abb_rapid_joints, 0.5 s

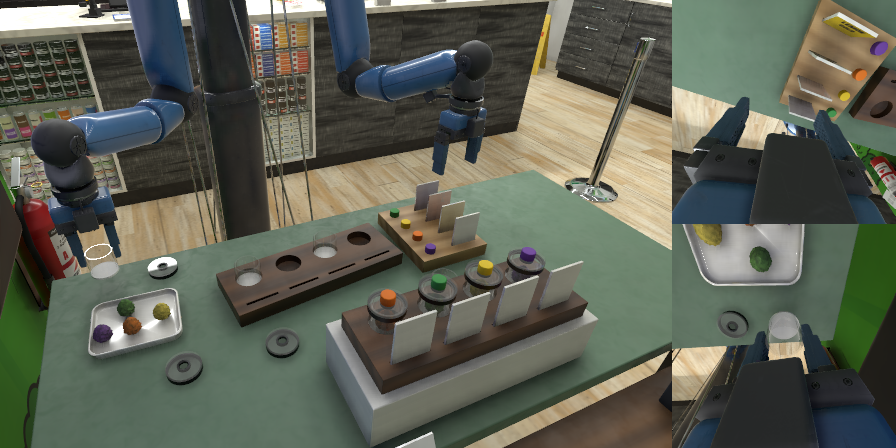R joints 50 -10 114 -1 -103 -46, 266 -438 944, -1 -1 -100, -6 -100 1, 48. L joints 12 7 108 0 -114 -12, 455 296 1012, 0 0 -100, 0 -100 0, 94. Torso joints 830. Base. Camera 1057 -446 1466, -68 47 -56, 56 83 1
T_ROB_R: MoveAbsJ [49.6,-10.3,113.7,-0.6,-103.3,-46.5], vmax, fine, tool0;
T_ROB_R: g_MoveTo 48.5;
T_ROB_L: MoveAbsJ [12.1,6.7,107.7,0.0,-114.4,-12.1], vmax, fine, tool0;
T_ROB_L: g_MoveTo 94.0;
Set_torso [829.5];
Set_base [0.0,0.0,0.0];

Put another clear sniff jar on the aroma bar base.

T_ROB_R: MoveAbsJ [25.3,-12.2,119.7,-0.2,-107.6,-22.2], vmax, fine, tool0;
T_ROB_R: g_MoveTo 38.8;
Set_base [0.1,0.1,0.0];
